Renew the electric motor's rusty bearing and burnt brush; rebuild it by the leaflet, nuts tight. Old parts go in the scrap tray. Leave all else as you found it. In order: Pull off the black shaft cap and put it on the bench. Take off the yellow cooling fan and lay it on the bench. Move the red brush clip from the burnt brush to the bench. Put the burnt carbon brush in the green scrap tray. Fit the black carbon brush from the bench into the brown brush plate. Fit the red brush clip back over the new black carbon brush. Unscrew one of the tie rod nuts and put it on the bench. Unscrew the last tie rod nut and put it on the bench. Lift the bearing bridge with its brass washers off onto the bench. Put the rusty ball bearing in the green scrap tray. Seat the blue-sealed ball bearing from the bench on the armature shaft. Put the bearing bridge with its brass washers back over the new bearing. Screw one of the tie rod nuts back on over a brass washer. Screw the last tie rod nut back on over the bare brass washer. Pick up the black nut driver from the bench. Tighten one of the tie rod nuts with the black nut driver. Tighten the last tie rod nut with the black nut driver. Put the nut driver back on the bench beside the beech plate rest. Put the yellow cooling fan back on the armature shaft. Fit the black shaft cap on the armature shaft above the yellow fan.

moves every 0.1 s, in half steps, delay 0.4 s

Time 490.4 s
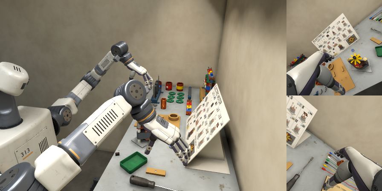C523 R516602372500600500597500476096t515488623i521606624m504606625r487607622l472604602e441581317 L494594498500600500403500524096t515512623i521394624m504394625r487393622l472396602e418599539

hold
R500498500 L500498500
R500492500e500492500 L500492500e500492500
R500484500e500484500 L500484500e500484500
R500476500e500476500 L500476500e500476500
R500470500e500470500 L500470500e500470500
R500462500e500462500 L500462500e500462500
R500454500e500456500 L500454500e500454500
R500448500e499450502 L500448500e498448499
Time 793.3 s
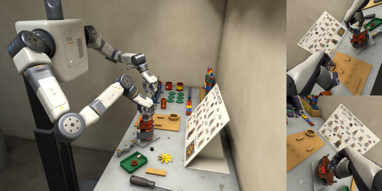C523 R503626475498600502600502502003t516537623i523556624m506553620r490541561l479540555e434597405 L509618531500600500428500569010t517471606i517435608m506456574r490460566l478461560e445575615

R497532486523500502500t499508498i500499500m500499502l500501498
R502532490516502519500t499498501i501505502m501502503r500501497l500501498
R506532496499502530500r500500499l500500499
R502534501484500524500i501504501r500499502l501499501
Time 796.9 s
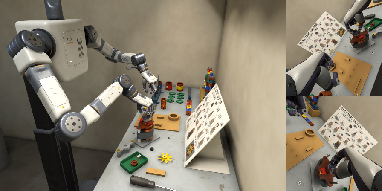C523 R502626475505600504600494502009t515535624i523559625m507558624r490540566l478539559e432598404 L509618531500600500428500569010t517471606i517435608m506456574r490460566l478461560e445575615

R499536502475500493500t501507498r500500497l500500497
R495538496491500479500
R495538490508500479500t501508498i499496499m500499500r499501498l500501498
R501538487521500495500
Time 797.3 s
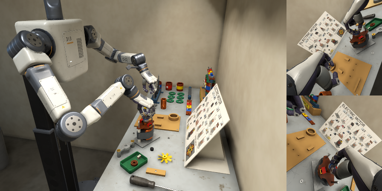C523 R503627475499600500600501502008t515535623i524559625m506556623r491540564l479539558e435597407 L509618531500600500428500569010t517471606i517435608m506456574r490460566l478461560e445575615

R507540488521500512500t502507499m499496499r500501498l500501498
R510540491505502526500t502508499i499494498r500501498
R506538496488502525500
R502538501476500512500t501509498m500496500r500500499
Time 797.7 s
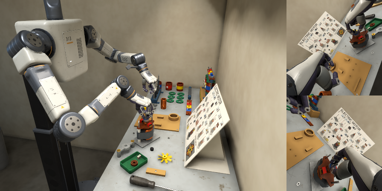C523 R502627476510599502599490502007t514538622i524560625m507559624r490541562l479540555e431599404 L509617531501600500428500569010t517471606i517435608m506456574r490460566l478461559e445575615

R498538499476500495500t501511497i499494498r500500499
R496540494490500481500t501512496r500500498l500500499
R495540490505500482500t501513496i498493498m500495499r500501498
R501540487509502499500t501514495i498493497l500501499
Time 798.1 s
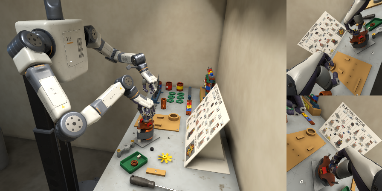C523 R503627476499600500600501502005t516538623i524558625m506557623r490542560l478541554e435598406 L509618531500600500428500569010t517471606i517435608m506456574r490460566l478461560e445575615

R506538489505502515500i498492497m500493498l501501499
Rt500514495m500492497r500501499
hold
hold
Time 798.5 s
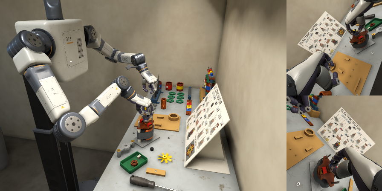C523 R502627476510600500599490502004t517540622i524558625m506559624r490542558l478541553e432599405 L509617531501600500428500569010t517471606i517435608m506456574r490460566l478461559e445575615

Ri499492497r500500499l500500499
hold
R500540489504500506500
R497544484512502507500
